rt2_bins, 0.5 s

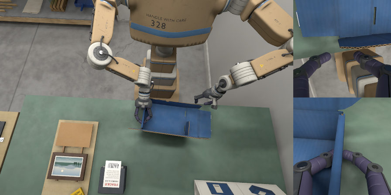R 523 -112 24, 79 -1 -61, -2 -100 -1, 3, tips 0 -14 144, 0 6 144. L 393 220 44, 13 -14 -98, -8 -99 13, 39, tips 0 28 146, 0 -28 146. Base. Camera 623 -84 824, -29 -2 -96, -7 100 1

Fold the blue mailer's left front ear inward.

0 128 128 128 128 128 128 255 128 128 128 128 128 128 176 121 129 127 124 127 175 128 128 128 128 128 128 128 128 128
